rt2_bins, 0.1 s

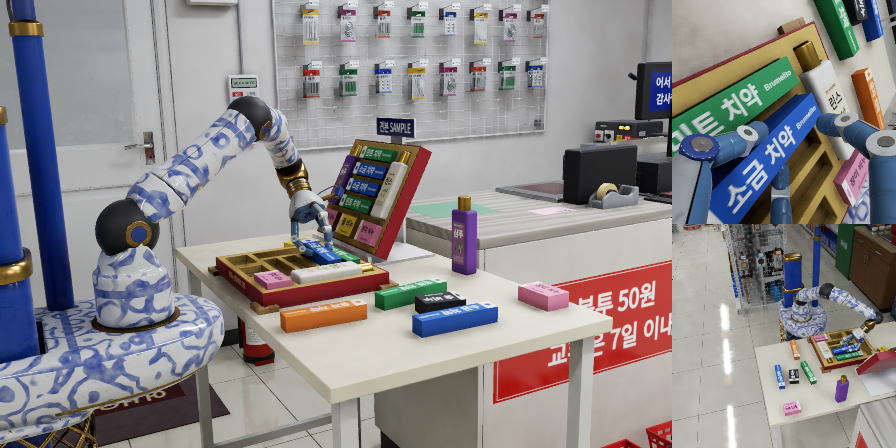R 517 145 76, 1 -69 -72, -85 -38 36, 47, tips 0 -25 148, 35 20 147, -27 11 148. Base. Camera -122 -1211 436, 44 88 -20, 89 -45 -3

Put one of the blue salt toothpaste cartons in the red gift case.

0 128 128 127 124 128 128 198 128 128 128 128 128 128 128 128 128 128 128 128
